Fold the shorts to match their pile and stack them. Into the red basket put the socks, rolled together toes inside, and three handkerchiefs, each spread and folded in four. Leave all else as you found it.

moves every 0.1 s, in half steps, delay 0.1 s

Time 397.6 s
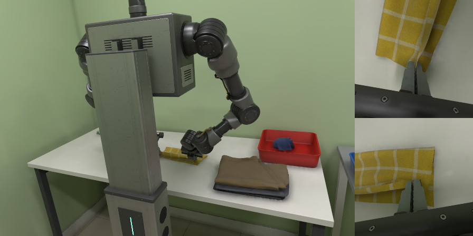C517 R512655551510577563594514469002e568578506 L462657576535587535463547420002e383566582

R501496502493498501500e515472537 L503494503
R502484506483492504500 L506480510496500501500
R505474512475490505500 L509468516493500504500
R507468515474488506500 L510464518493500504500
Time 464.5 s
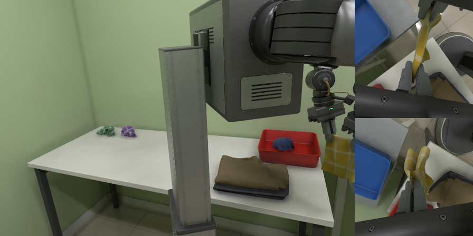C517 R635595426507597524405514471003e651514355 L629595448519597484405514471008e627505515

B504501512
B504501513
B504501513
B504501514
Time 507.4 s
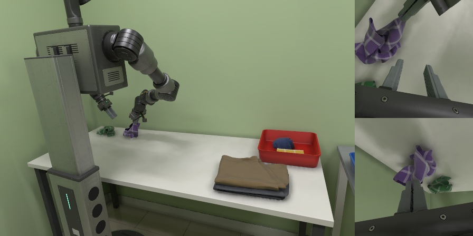C517 R417629653468576557432523431002e485561570 L384616644553585492488498401040e297519651

R522434479492492499500 L510496487496508483500
R520434478490492501500e539458512 L510498487494508484500
R520434478490492501500 L510496487494506484500
R522434479492492499500 L511498485494506484500
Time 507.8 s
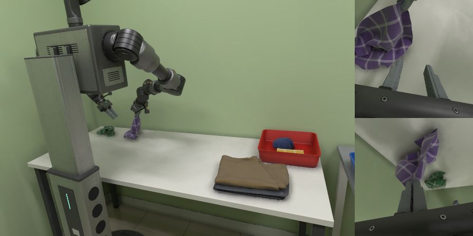C517 R421616649466579551435519426002e493554572 L386615642561578486483496402040e295521650

R523434478492492499500 L512498487496506483500
R528434474492492499500 L521498490496508480500
R535436468490492501500 L529500491494510477500
R540436467490492501500 L537500495492510475500
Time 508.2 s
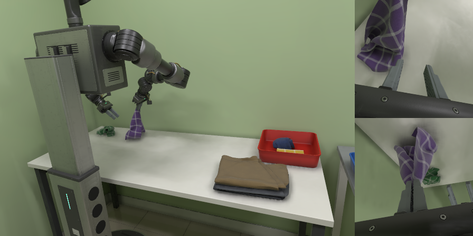C517 R427602644463582544440515422002e501544573 L390615639570568480477495403040e294526648

R541436465490494501500 L539502496492510475500
R541436465492492499500 L537502495494510477500
R539438465492492499500 L536502496494510477500
R541436465490492501500e539442493 L536502496494510474500
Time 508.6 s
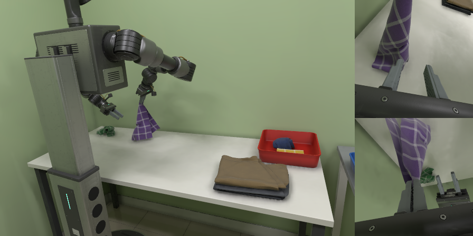C517 R435589637461584538443511418002e509535572 L397615639579555471469495405040e299532649

R539436465490492501500e542428494 L535502494494510474500
R541436465490492501500e542420491 L535502494492510475500
R541438465492492499500e538422489 L536500496492510475500
R541438465490492501500e537420485 L536502496492510475500
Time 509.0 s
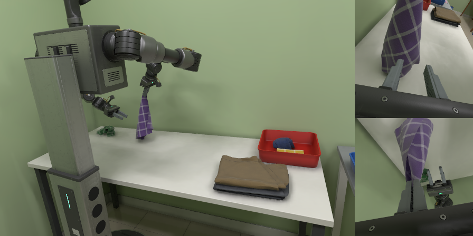C517 R442578631460586532447507416002e516524571 L403615638584541464462496407040e303538648

R539436465490492501500e534420482 L535502494494510474500
R540434464490492501500e533416477 L536500496492510475500
R537440466492492499500e528428477 L533500496494510477500
R525462477e518452485 L522500498496506485500
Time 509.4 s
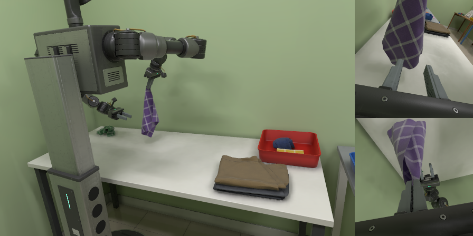C517 R451564624459588525452502413002e524506565 L411616637587522455454499411040e313549646

R512482490e508480491
L500500500
hold
hold
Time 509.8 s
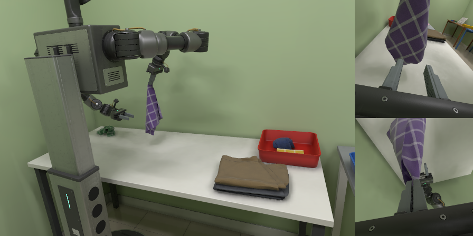C517 R453561622459588522453500412002e525503564 L413616637587517453453500412040e315550645

hold
hold
hold
hold
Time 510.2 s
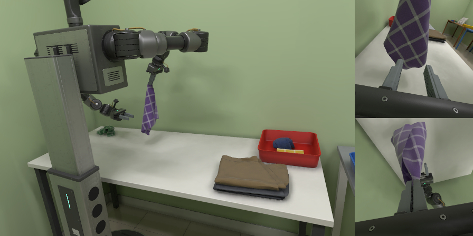C517 R453561622459588522453500412002e525503564 L413616637587517454453500412040e315550645

hold
hold
hold
hold
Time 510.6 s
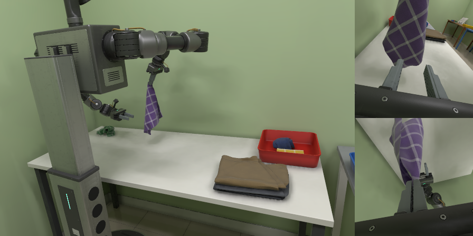C517 R453561622459588523453500412002e525503564 L413616637587517454453500412040e315550645

L500500500
hold
hold
hold
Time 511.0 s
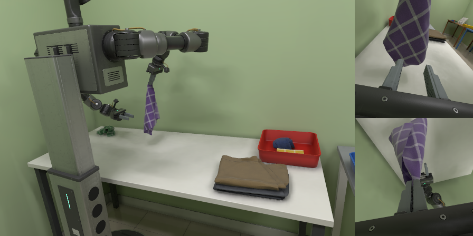C517 R453561622459588523453500412002e525503564 L413616637587517454453500412040e315550645

hold
hold
hold
hold
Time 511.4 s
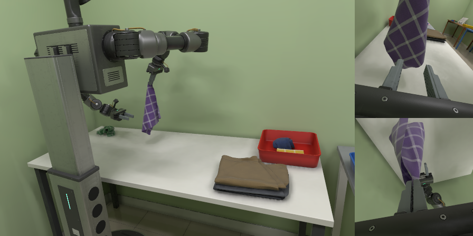C517 R453561622459588523453500412002e525503564 L413616637587517454453500412040e315550645

hold
hold
hold
hold
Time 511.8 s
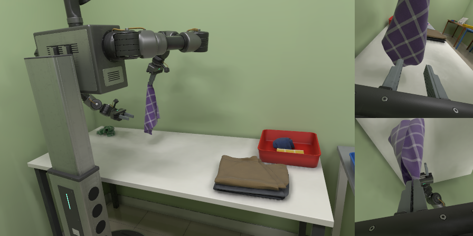C517 R453561622459588523453500412002e525503564 L413616637587517454453500412040e315550645

hold
hold
hold
hold
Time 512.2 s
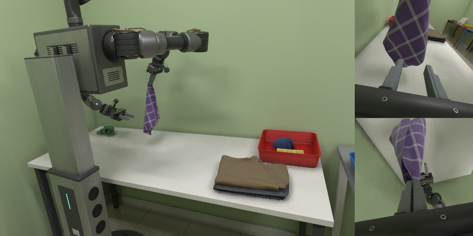C517 R453561622459588523453500412002e525503564 L413616637587517454453500412040e315550645

hold
hold
hold
hold
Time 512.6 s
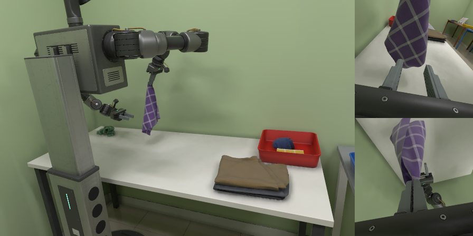C517 R453561622459588523453500412002e525503564 L413616637587517454453500412040e315550645

hold
hold
hold
hold
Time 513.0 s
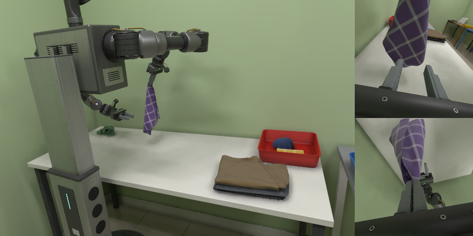C517 R453561622459588523453500412002e525503564 L413616637587517454453500412040e315550645

hold
hold
hold
R500500500502496499500
R500500500510476494500
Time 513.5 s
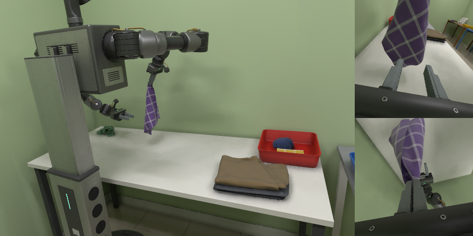C517 R453561622459588523453500412002e525503564 L413616637587517454453500412040e315550645

R500500500521452488500
R499500498528438484500
R499500498531434484500
R500500500531434484500
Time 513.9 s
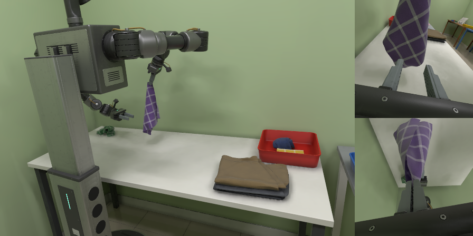C517 R453561622459588522478514403002e525502564 L413616637587517454453500412040e315550645

R500498500531434484500
R500498500531434484500
R499500498531434484500
R500500500531436484500e503486497
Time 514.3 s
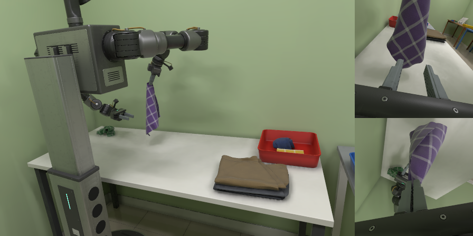C517 R453561622458588522530536411002e525501564 L413616637587517454453500412040e315550645

R500500500531436481500
R500498500531434481500
R499500498531434484500
R500500500531434484500
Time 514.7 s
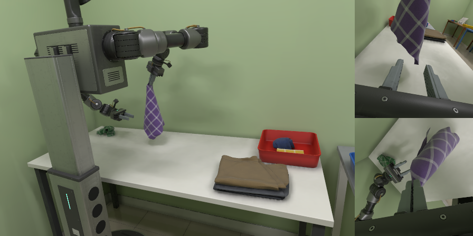C517 R453561622459588522568546443002e525498564 L413616637587517454453500412040e315550645

R502500499531434484500
R502498499530434483500
R500500500530436483500
R498500501531436484500
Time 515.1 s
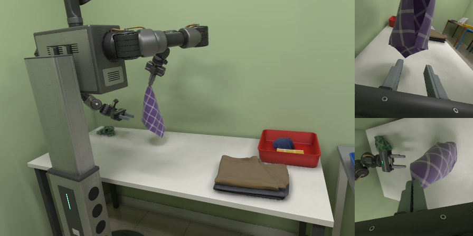C517 R453561622459588522589545488002e525496564 L413616637587517454453500412040e315550645

R500500500531434484500
R502498499531434484500e500484497
R502500499531434484500
R499500498531434484500
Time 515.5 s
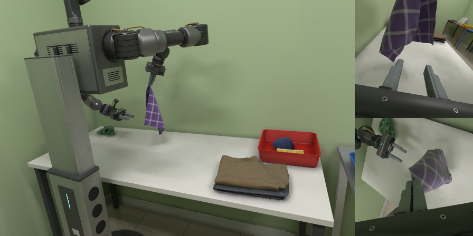C517 R453561622458588522587532536002e526494564 L413616637587517454453500412040e315550645

R499500498528438484500
R500498500519460489500
R500498500509482495500
hold
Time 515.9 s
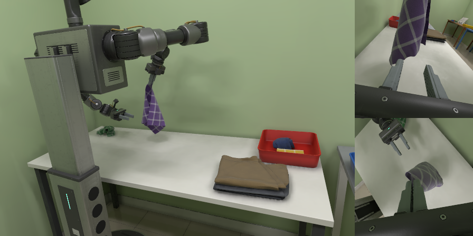C517 R453561622459588522571516568002e525493564 L413616637587517454453500412040e315550645

hold
hold
hold
hold
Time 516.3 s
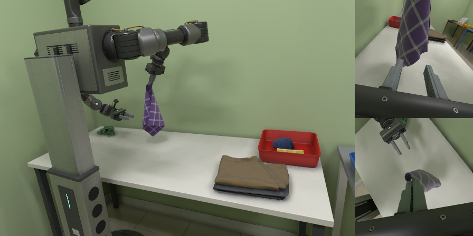C517 R453561622459588522571516569002e525493564 L413616637587517454453500412040e315550645

R499500498
hold
hold
hold
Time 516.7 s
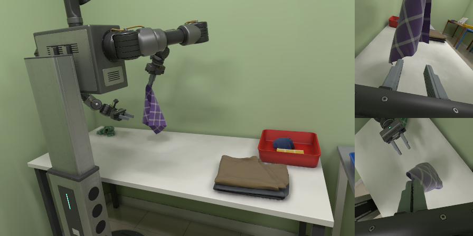C517 R453561622459588522571516569002e525493564 L413616637587517454453500412040e315550645

hold
hold
hold
hold
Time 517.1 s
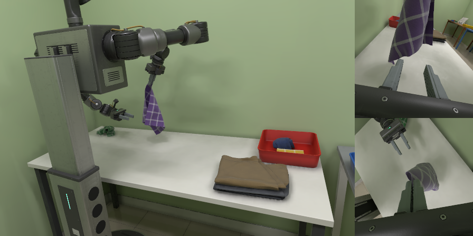C517 R453561622459588522571516569002e525493564 L413616637587517454453500412040e315550645

hold
hold
hold
hold
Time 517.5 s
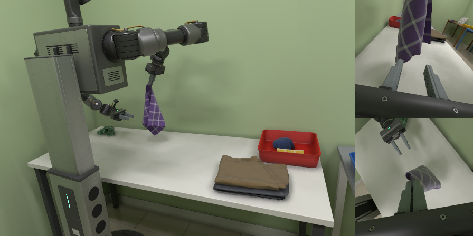C517 R453561622459588522571516569002e525493564 L413616637587517454453500412040e315550645

hold
hold
hold
hold
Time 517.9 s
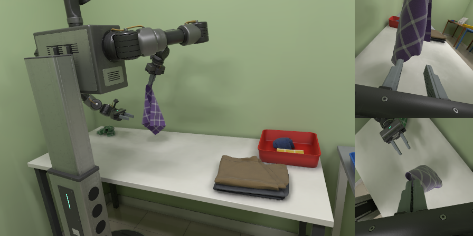C517 R453561622459588522571516569002e525493564 L413616637587517454453500412040e315550645

hold
hold
hold
hold
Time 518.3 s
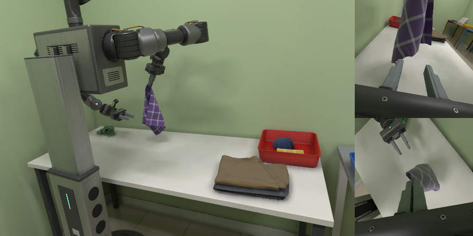C517 R453561622459588522571516569002e525493564 L413616637587517454453500412040e315550645

hold
hold
hold
hold
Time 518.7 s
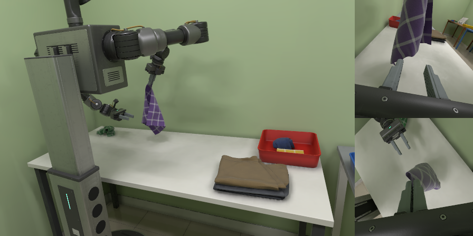C517 R453561622459588522571516569002e525493564 L413616637587517454453500412040e315550645

hold
hold
hold
hold
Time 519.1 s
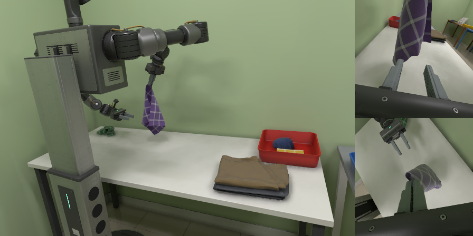C517 R453561622459588522571516569002e525493564 L413616637587517454453500412040e315550645

hold
hold
hold
hold
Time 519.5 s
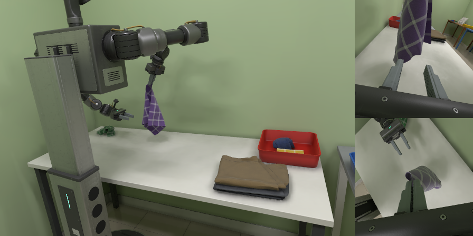C517 R453561622459588522571516569002e525493564 L413616637587517454453500412040e315550645

hold
hold
hold
hold
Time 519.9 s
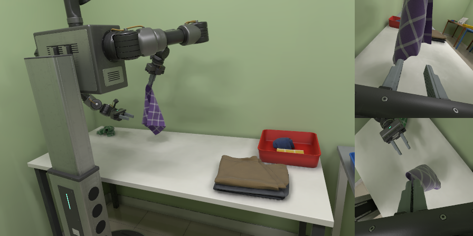C517 R453561622459588522571516569002e525493564 L413616637587517454453500412040e315550645

hold
hold
hold
hold
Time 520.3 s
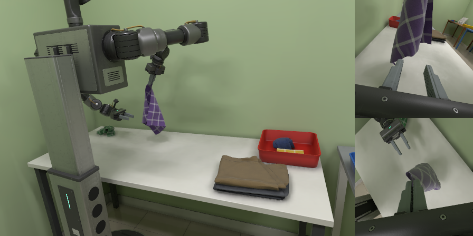C517 R453561622459588522571516569002e525493564 L413616637587517454453500412040e315550645

hold
hold
hold
hold
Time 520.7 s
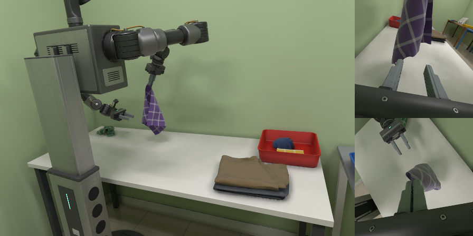C517 R453561622459588522571516569002e525493564 L413616637587517454453500412040e315550645

hold
hold
hold
hold
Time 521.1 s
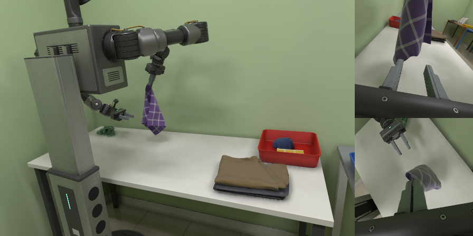C517 R453561622459588522571516569002e525493564 L413616637587517454453500412040e315550645

hold
hold
hold
hold
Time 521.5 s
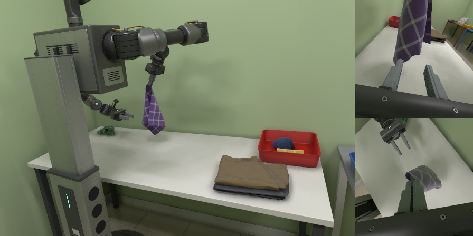C517 R453561622459588522571516569002e525493564 L413616637587517454453500412040e315550645

hold
hold
hold
hold
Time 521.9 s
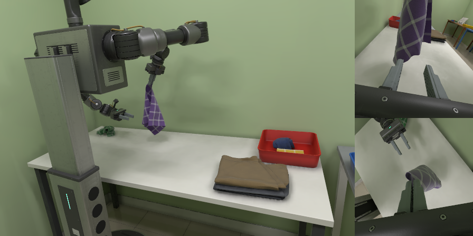C517 R453561622459588522571516569002e525493564 L413616637587517454453500412040e315550645

hold
hold
hold
hold
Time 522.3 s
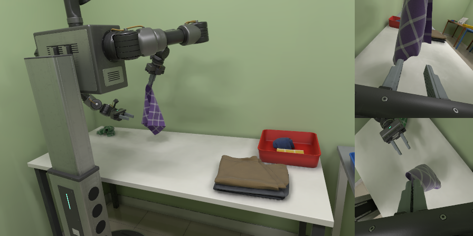C517 R453561622459588522571516569002e525493564 L413616637587517454453500412040e315550645

hold
hold
hold
hold
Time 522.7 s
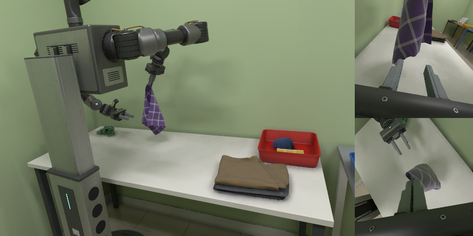C517 R453561622459588522571516569002e525493564 L413616637587517454453500412040e315550645

hold
hold
R500500500497508503500
R500500500491518505500
R500500500487528506500
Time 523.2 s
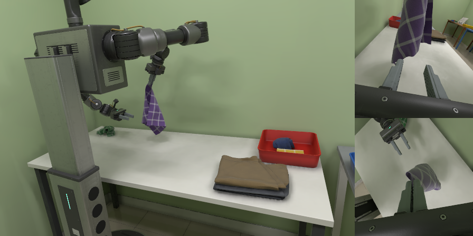C517 R453561622458588522573518566002e526493564 L413616637587517454453500412040e315550645

R500498500484536509500
R499500498478548511500
R499500498473558515500
R500500500470566517500
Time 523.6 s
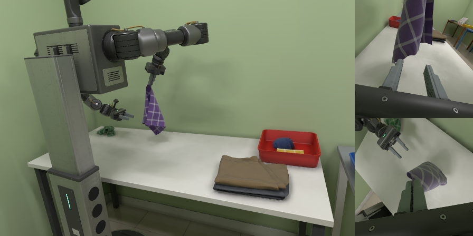C517 R453561621459588522586530541002e525495564 L413616637587517454453500412040e315550645

R500500500467570517500e503506500
R502500499467568517500
R500498500469564516500
R500500500475554513500
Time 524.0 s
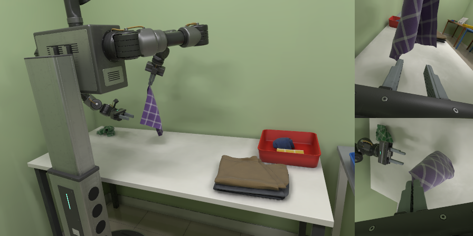C517 R453561621459588522590543497002e525496564 L413616637587517454453500412040e315550645

R498500501479546512500
R500500500484536509500
R502500499488526507500
R500500500493514504500
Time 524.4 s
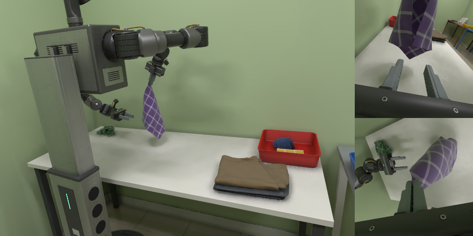C517 R453561622459588522580547462002e525498564 L413616637587517454453500412040e315550645

R499500498
hold
hold
hold
